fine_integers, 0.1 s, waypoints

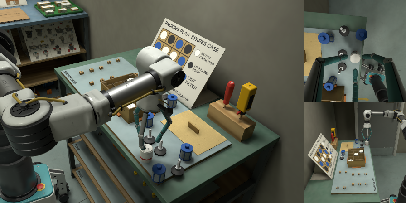R 450 -473 103, 0 0 -100, -96 28 0, 54, tips 0 -33 200, 29 17 200, -28 17 199. Base. Camera 111 -1102 764, 39 72 -57, 90 -44 7
45011,-47250,10253,-18883,25065,11,5368,0,-3342,19965,2912,1660,19955,-2828,1659,19897,0,0,0

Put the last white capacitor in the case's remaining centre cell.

45058,-47304,9146,-18889,25085,-24,5335,0,-3199,19867,2935,1664,19956,-2767,1640,19923,1,-80,0
